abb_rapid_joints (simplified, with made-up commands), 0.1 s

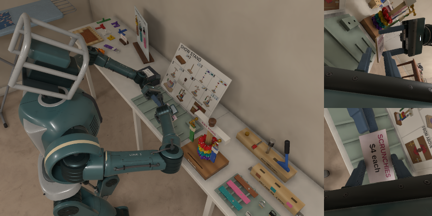R joints 78 12 -101 86 -119 39 -12, 502 118 892, 32 54 -77, 92 2 40, 59. L joints 55 59 -86 82 -8 46 -74, 493 198 898, 27 -93 -26, -67 -37 64, 30. Torso joints 427. Base. Camera 146 -750 1932, 24 65 -72, 94 -35 -1
T_ROB_R: MoveAbsJ [77.5,11.7,-101.2,85.8,-119.3,39.2,-11.6], v10, fine, tool0;
T_ROB_R: g_MoveTo 59.2;
T_ROB_L: MoveAbsJ [54.6,59.4,-86.4,81.7,-8.1,46.5,-74.5], v10, fine, tool0;
T_ROB_L: g_MoveTo 29.6;
Set_torso [427.0];
Set_base [0.0,0.0,0.0];

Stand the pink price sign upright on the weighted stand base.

T_ROB_R: MoveAbsJ [78.3,12.8,-104.9,86.3,-122.3,30.2,-22.6], v150, fine, tool0;
T_ROB_R: g_MoveTo 55.4;
T_ROB_L: MoveAbsJ [54.5,59.4,-86.3,82.0,-8.0,45.9,-74.6], v20, fine, tool0;
Set_base [-0.1,-0.2,0.0];
